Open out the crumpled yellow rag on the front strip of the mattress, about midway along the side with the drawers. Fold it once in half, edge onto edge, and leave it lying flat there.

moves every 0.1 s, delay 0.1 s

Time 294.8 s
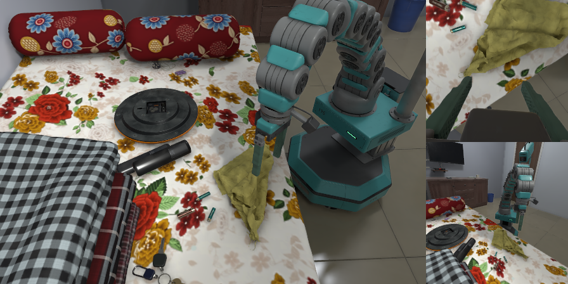C544 R532651386497600494565506576078e573580437

R504486514502489500500
R503491510501493500500
R501496505501497500500
hold
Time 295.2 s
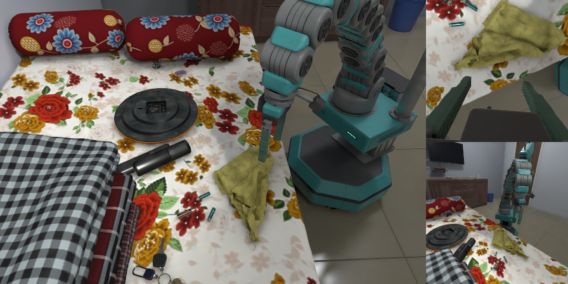C544 R534646392497600496551505586079e575576441

hold
hold
R499503499500498500500
R496509496500495500500
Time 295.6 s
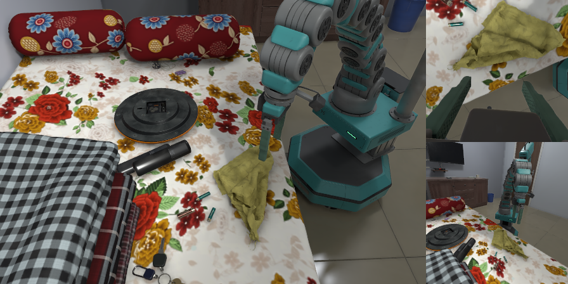C544 R534646392498600497550504586079e575576441

R493519492500491500500
R490526489500488500500
R487532486500485500500
R485535484500483501500
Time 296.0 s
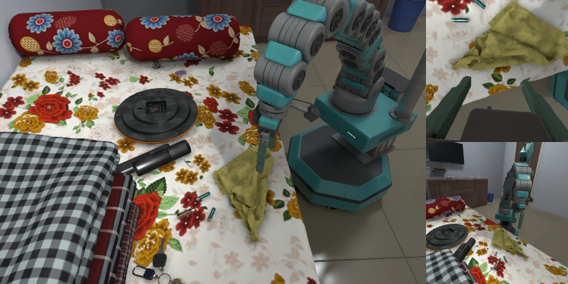C544 R531654389498600497539503592079e571582437

R485536484500482501500
R486534484500482500500
R487533485501484500500
R489530488501486501500
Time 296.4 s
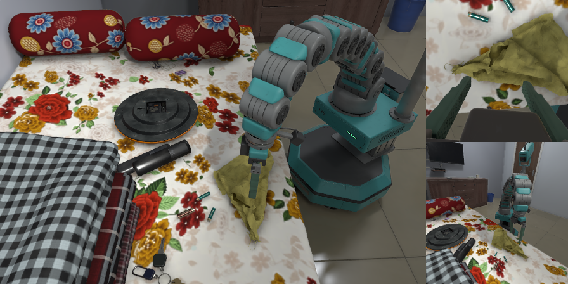C544 R524669381499600498513502599079e564594429

R492521491500489501500
R495511495499494500500
R498504498499497500500
hold
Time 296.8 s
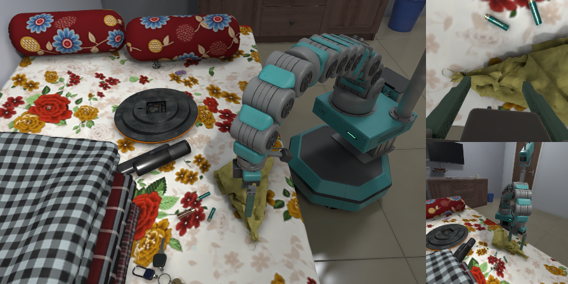C544 R520680377499600499497501600079e559604425

hold
hold
R501500502500502500490
R503501503500505500460
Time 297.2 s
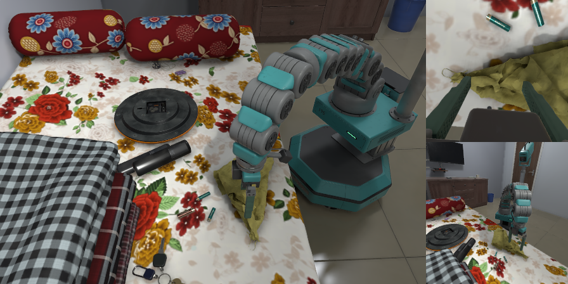C544 R520680377499600499497501600079e559604425

R506501504501508500460
R508502504501511500460
R507506503500509499460
R505511503500506499460
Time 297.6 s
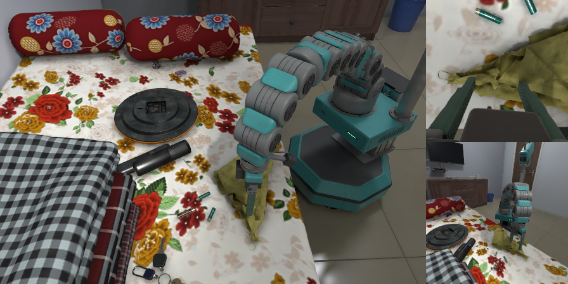C544 R523682378499600500510500600061e561602425

R503516503501503500500
R502517501
R500516500
R500513501500500500492
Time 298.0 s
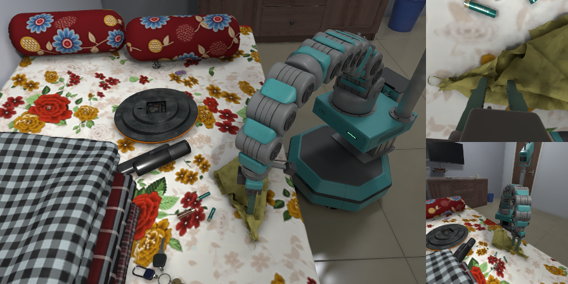C544 R524689379500600501513499599026e562604424

R500507502500500500490
R501501501500500500503
hold
hold
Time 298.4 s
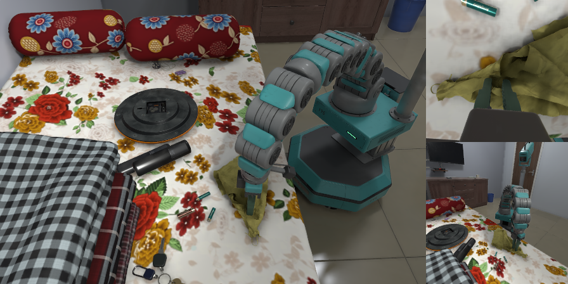C544 R524692378500600501513499599015e561606424

hold
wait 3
R500501501
R500503501500500499500
R501504502
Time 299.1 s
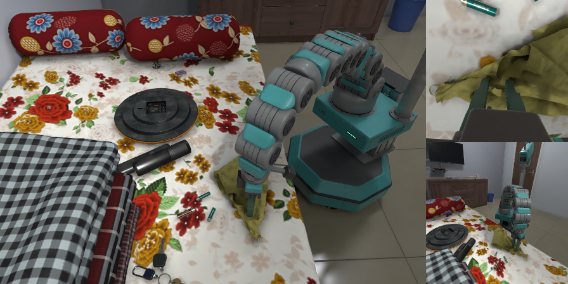C544 R524692378500600501513499599024e561606424

R501504502
R500505501
hold
R501505501501500499509
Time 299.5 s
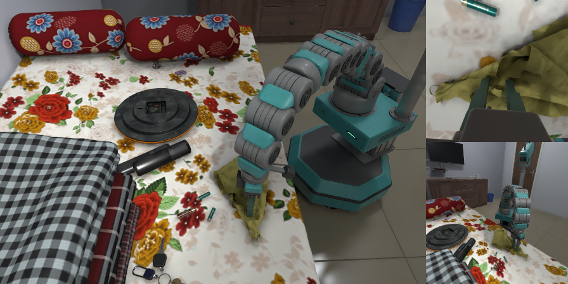C544 R524692378500600500513500599024e561606424

R500505499
R500505497501500500517
R501505496
R501505496501500499525
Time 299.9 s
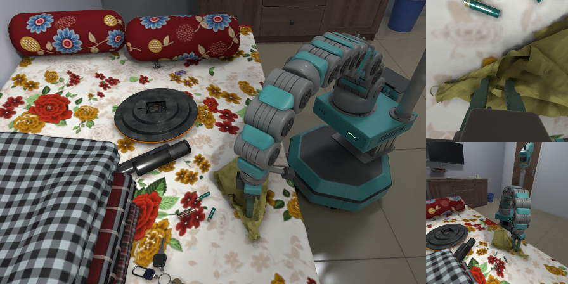C544 R524692377500600500513500599027e561607423

R500505496
R500505496500500500516
R500505496
R501505496501500499509
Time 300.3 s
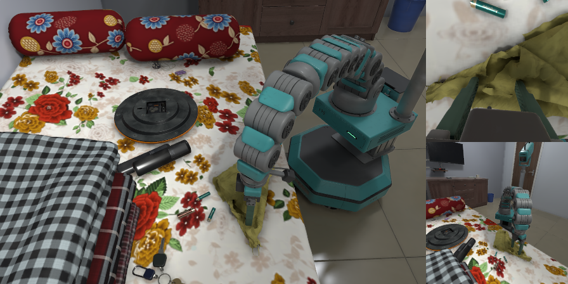C544 R524692376500600500514500599056e560608422

R500505496
R500505496501499500509
R501505496
R501506496502500499509
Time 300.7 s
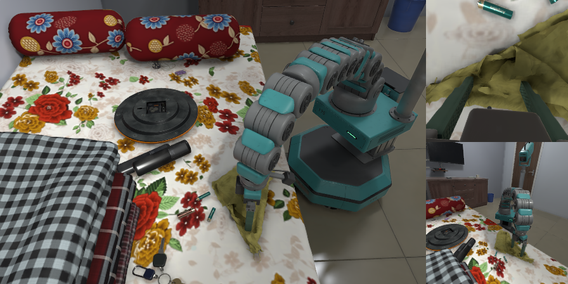C544 R523692373499600499513501599072e560610421

R501506497
R501506498
R501506499
hold
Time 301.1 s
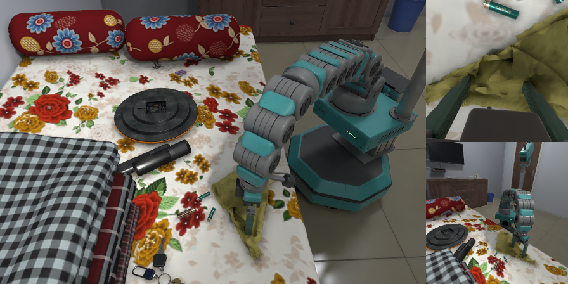C544 R523692372500600499514501599079e559612420

hold
R501506502
R501505508502501499500
R500504516502504499500
R499504524502506499500
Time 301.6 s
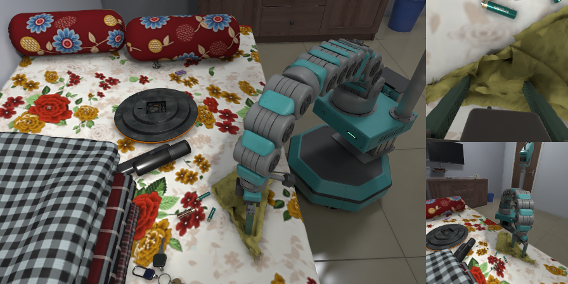C544 R523692373500600499515501599080e559611420

R498503530502507499500
R497503532502508499500
R496502533502508500500
R493502532502507500500
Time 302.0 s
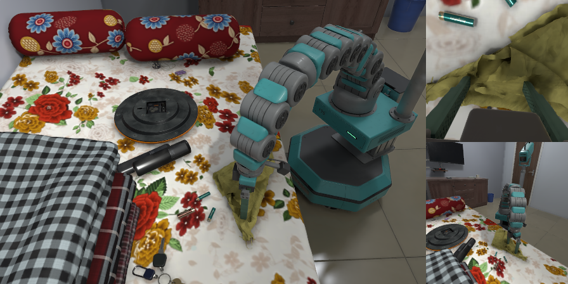C544 R522692385500600499526501597080e560603428

R490502531502507499500
R487502529502506499500
R486503527502505499500
R487503522502505500500
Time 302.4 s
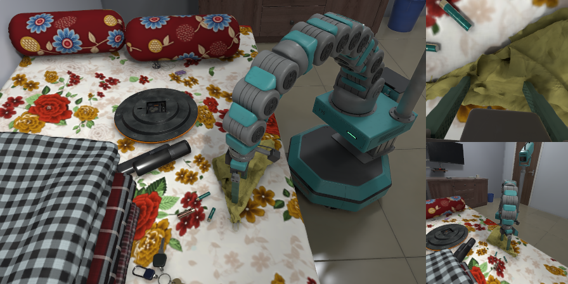C544 R517692397500600500534500594080e558599436

R490503517502504500500
R495503510
R499503505
hold
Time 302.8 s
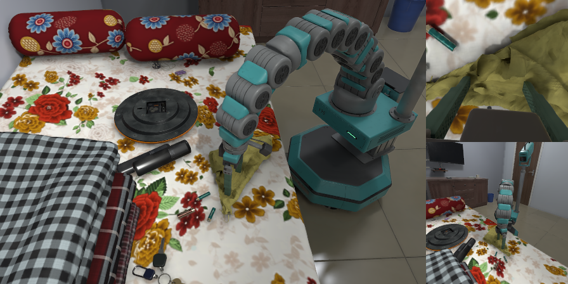C544 R514692402500600500538500592080e556598440

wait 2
R501495502501500499500
R500489502
R498476502
R496466501501502500496
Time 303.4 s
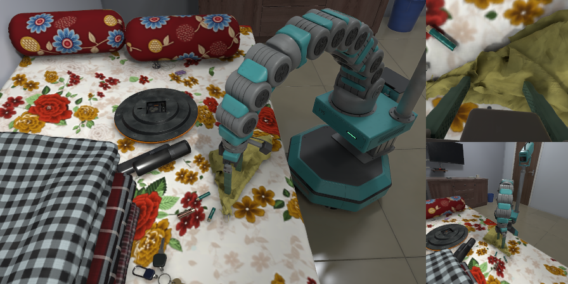C544 R514690403500600501538499592080e556597440

R496474501501508500500
R497489501500514499491
R497495501500516500500
R498496502500517500496
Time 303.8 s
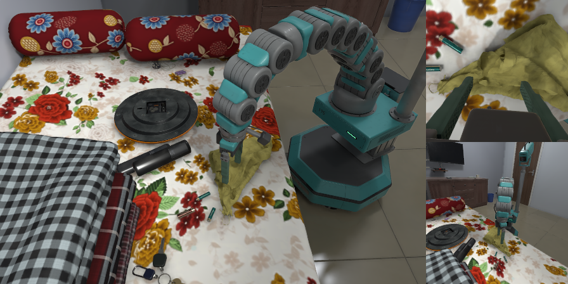C544 R512680403501600501548499588071e556594441

R498496502500517500500
R497497501500517500495
R496497501500517500500
R496497501500517500496
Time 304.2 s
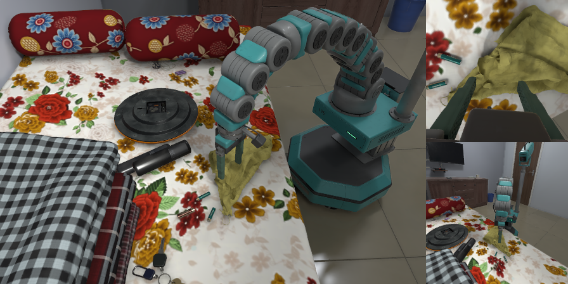C544 R511679403501600501569499572062e555594441

R496497501500517500500
R496497501500517501495
R496497501500517501500
R496496501500517500496
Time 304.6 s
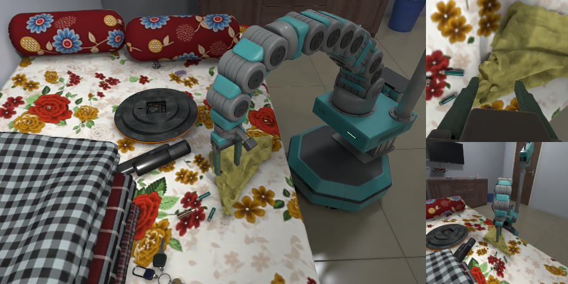C544 R509678403501600501586499552053e553595441

R496497501500517500500
R496497502500517500495
R497496502500516500500
R496497502500516500497
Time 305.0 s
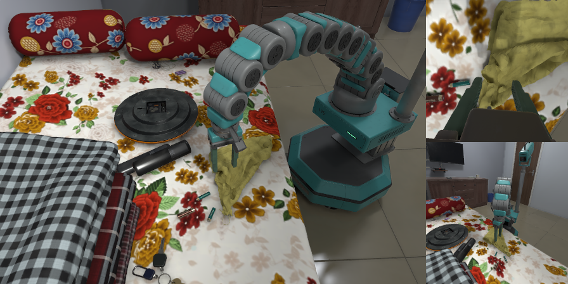C544 R507677403501600501596499528044e552596441

R496497501500516500500
R496497501500514501500
R497497501500510501500
R498497501500506500500
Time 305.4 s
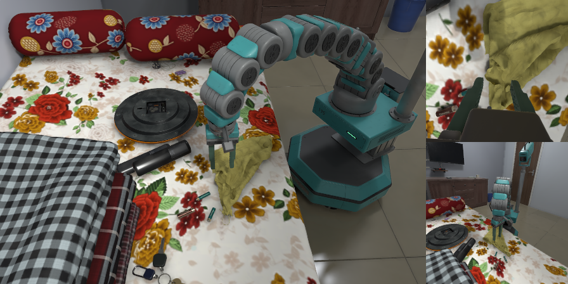C544 R505676404501600501600499505041e551596441

hold
hold
hold
R501500502500502500500
R502501504500505500497
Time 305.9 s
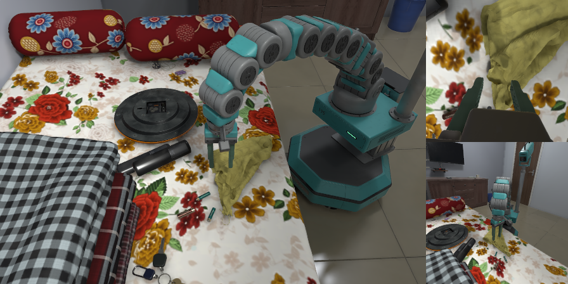C544 R505675404501600501600499499041e550597441

R503502506500509501500
R504503508499513501500
R505505509499515500500
R505506510500516500497
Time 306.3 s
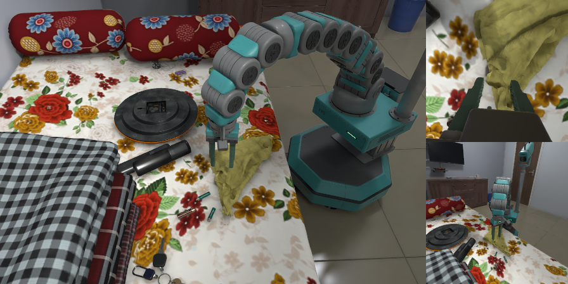C544 R506677406501600501599500486038e552595443

R504507509500517501500
R504507509500517501500
R503506508500515500500
R502507506499512500500
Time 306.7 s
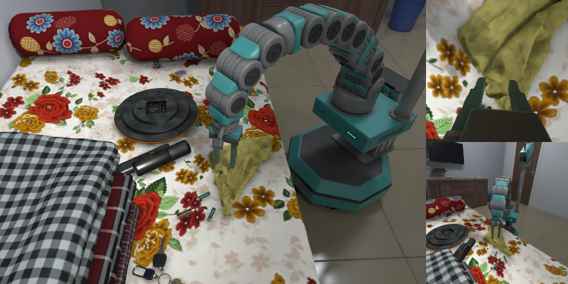C544 R508680410500600501592500462035e554593446

R503513506499507500500
R504518507
R502517505
R501514502500500501500
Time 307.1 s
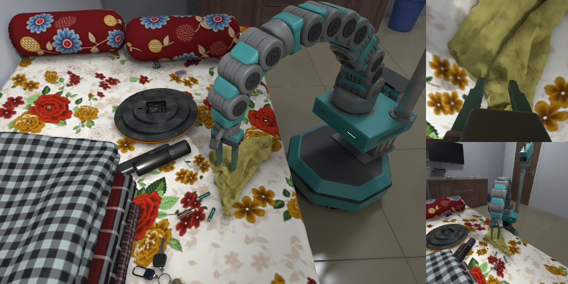C544 R509686412500600500587500451035e554594448

R501508501
R500501501500500500500
R499498501500500500497
hold
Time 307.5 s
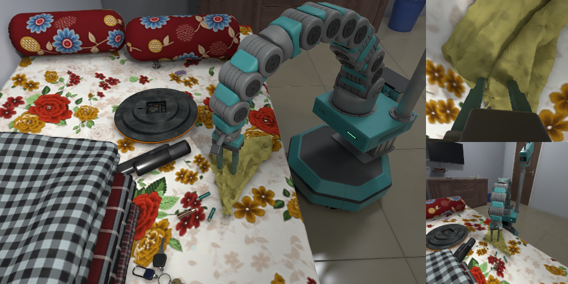C544 R509690413500600500587500451035e553595447

hold
hold
hold
hold
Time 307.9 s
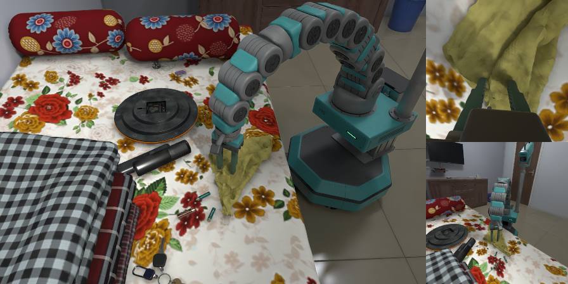C544 R509690413500600500587501451032e553595447

hold
R501499501500500500490
hold
R500499500
hold
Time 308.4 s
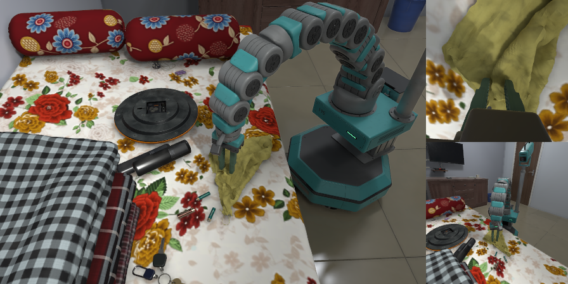C544 R509690413500600500587501451022e553595447

R500499501500500500490
hold
R500499501499500500497
hold
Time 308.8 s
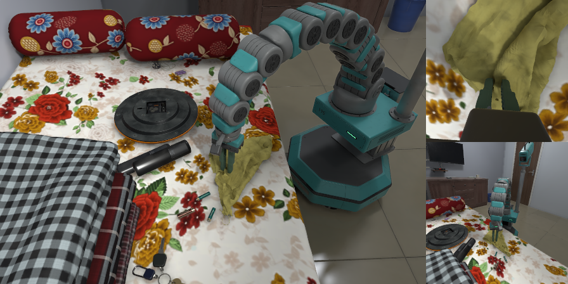C544 R509690413500600500587501451011e553595447

R501499501500500500500
hold
R500499500500500500495
R500499500500500500495
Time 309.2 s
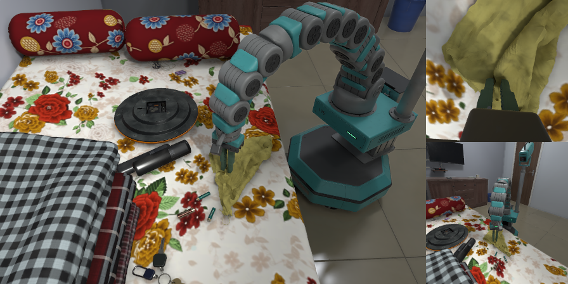C544 R509690413500600500587500451006e553595447

R500499501
hold
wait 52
R502495499
R505491498500499500500
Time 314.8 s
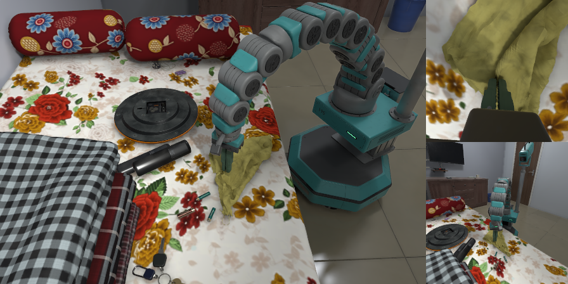C544 R509690413500600500587500451003e553595447

R508484497500497500500
R511479496499496500500
R513477495499496500500
R512477494500496500500
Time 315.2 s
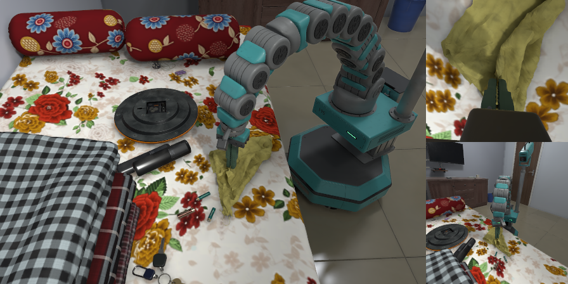C544 R513683411500600500589500455003e557591447

R509482495500497500500
R506488498500498499500
R503494500
hold
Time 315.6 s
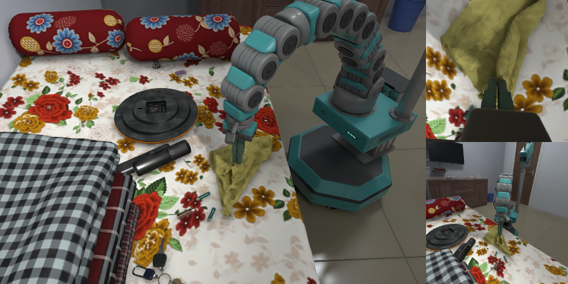C544 R516676409500600500591500459003e560587447

hold
hold
R505496499500499500500
R510492496500498500500
R518488492500496501500
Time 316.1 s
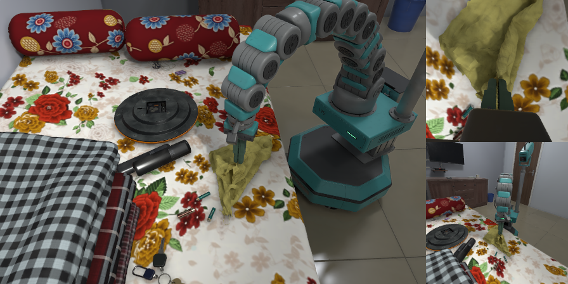C544 R518675408500600500591500460003e561587447

R524486489500494500500
R529489487500493500500
R530495486500492500500
R530502485500492500500
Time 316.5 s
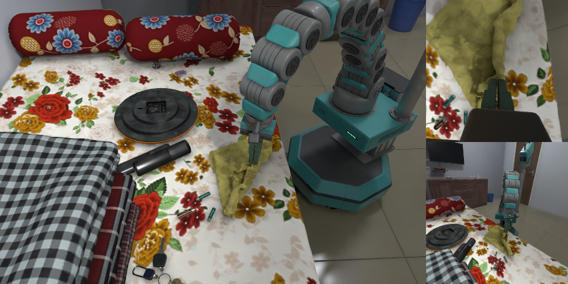C544 R529671403499600500595501468003e569582445

R529508484500492500500
R526514485500492499500
R523517487499492499500
R519519489499494500500
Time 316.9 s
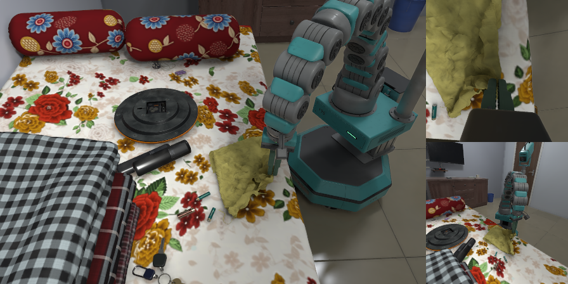C544 R541676396500600501598500480003e577582440

R516518491500495500500
R514520492500495500500
R512521493499495500500
R510517495499495500500
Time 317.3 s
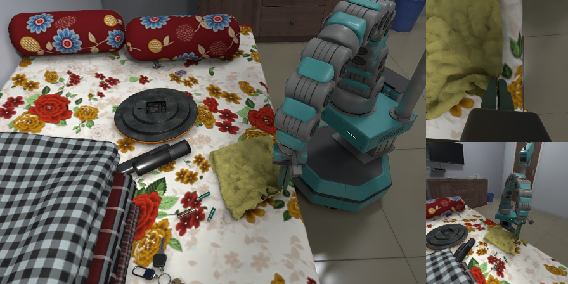C544 R547685391500600500599500488003e580586435

R507511497
R503505498500499500500
hold
hold
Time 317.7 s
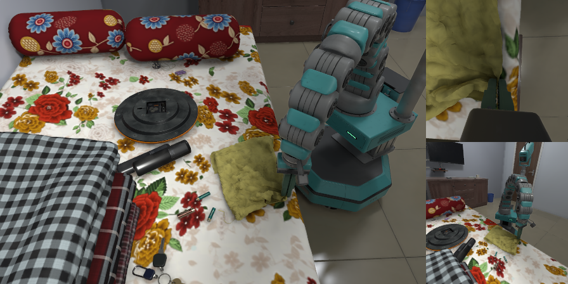C544 R550690390500600501600500492003e581589433

hold
hold
R500499501499500500522
hold
hold
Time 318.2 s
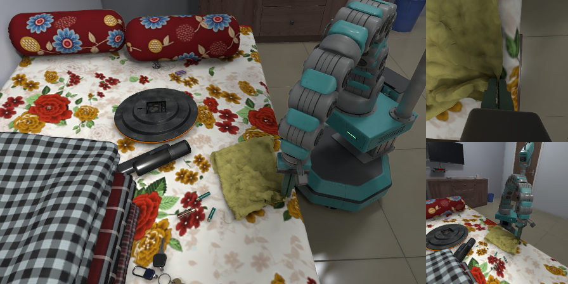C544 R550690390500600500600500492003e581589433

hold
hold
hold
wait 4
R500493500
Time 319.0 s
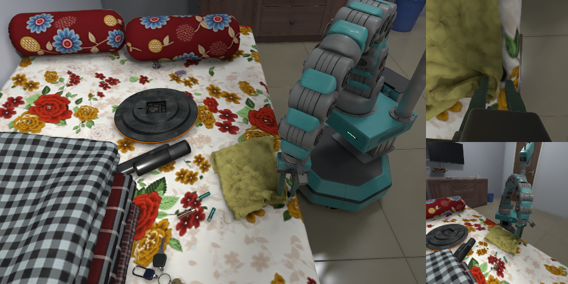C544 R550690390500600500600500492025e581589433

R500486501
R498476503500499500500
R497470505500497500509
R495477509500492500500
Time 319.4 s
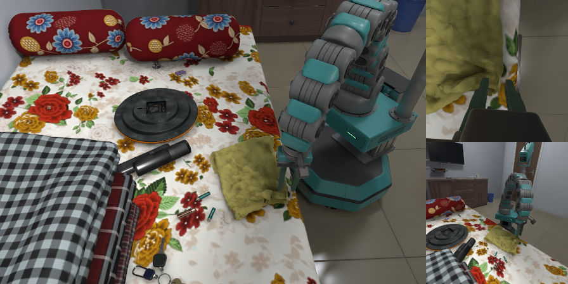C544 R549682391500600500600500493025e582586435

R493489512501487500518
R491496515501484500500
R490497517500483500527
R489497517500484500500
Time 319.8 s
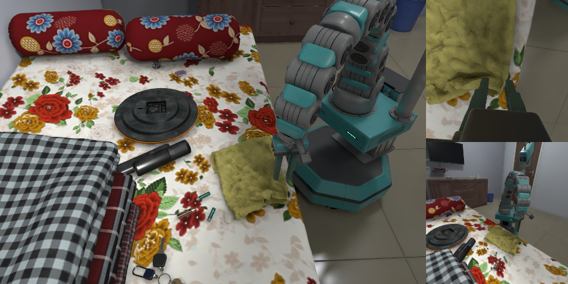C544 R546678396500600500599500513025e581582439

R488497517500484500536
R489497517500484500500
R489496517500484500540
R489496516500483500536
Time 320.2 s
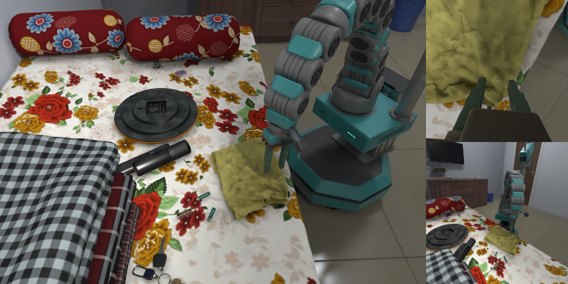C544 R541677403500600500593500537038e577581445

R489496516500483501534
R490496516500485501500
R491497514501488500518
R494498510501491500500
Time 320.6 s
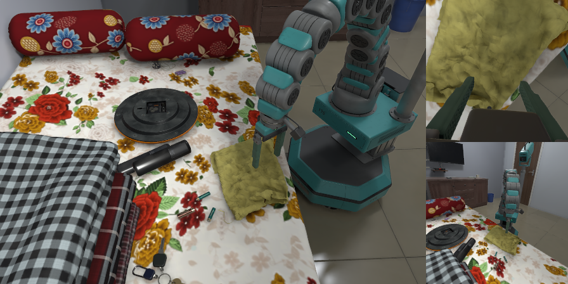C544 R536675410499600500581501558074e574579451

R496499506500494500500
hold
hold
hold
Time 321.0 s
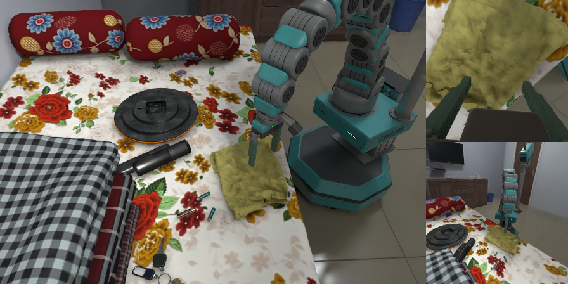C544 R535675412500600500577500564078e573579452

hold
R500499501500493500500
R500499501500486500500
R500499501500484500500
R500498501500484500500
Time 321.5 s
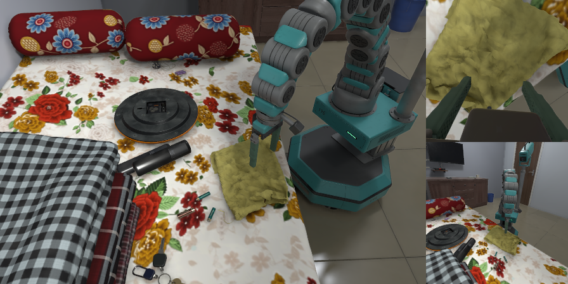C544 R535676412500600500570500572078e573579452

R500499501500484500500
R501499501500484500500e496502504
R501499501500483500500
R500499501499483500500
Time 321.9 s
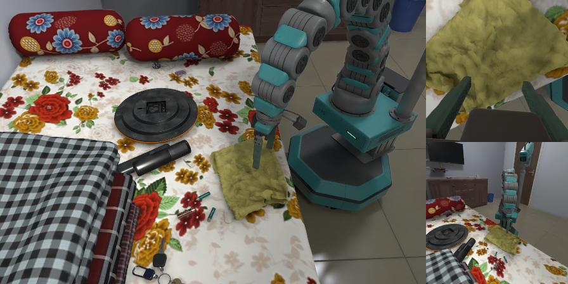C544 R535675412500600501550500586078e572579453

R499499501500484500500
R500499500500484500500
R501499500500484500500
R500499501500484500500
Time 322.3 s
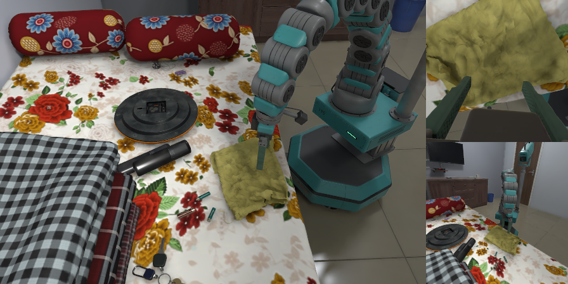C544 R535675412500600500527500596078e571580454

R500499501500484500500
R500499501500484500500
R500499501500483500500
R500499501500483500500
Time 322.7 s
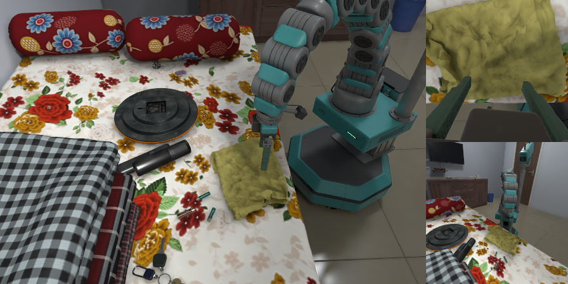C544 R535675412500600500502500600078e571580455

R501499501500484500500
R501499501500484500500
R500499501500484500500
R500499501500484500500
